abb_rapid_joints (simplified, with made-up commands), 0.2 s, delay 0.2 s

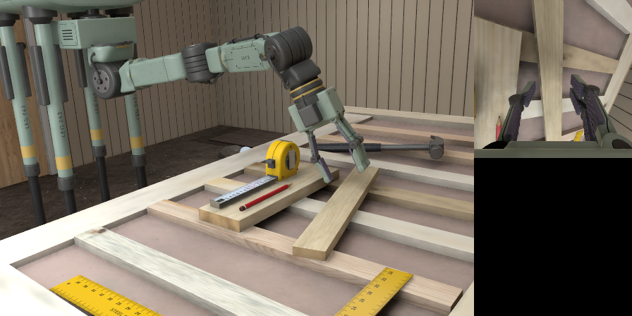R joints -9 99 93 32 -82 -75 52, 1029 -66 97, 42 10 -90, 88 20 43, 62. Torso joints 571. Camera 1464 -842 385, -64 71 -28, 75 66 -6
MoveAbsJ [-8.9,99.1,93.3,32.2,-82.1,-75.2,52.4], v10, fine, tool0;
g_MoveTo 62.0;
Set_torso [570.5];

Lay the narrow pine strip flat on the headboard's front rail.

MoveAbsJ [-6.3,96.4,93.1,26.3,-81.1,-73.8,53.7], v150, fine, tool0;
